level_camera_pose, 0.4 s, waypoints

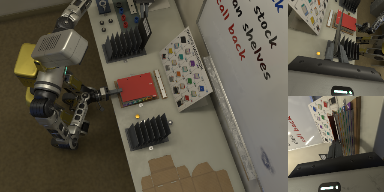R -27 1854 714, 96 4 28, -4 100 -1, 0. L 106 1660 1115, 6 68 -73, -94 -21 -27, 15. Base. Camera 1916, 6 94 35, 100 -6 0
R493963429596504528496600499000 L526915529506568427406479473015 B500500500

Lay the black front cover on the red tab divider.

R493963429596504528496600499014 L527915529506568427406480473000
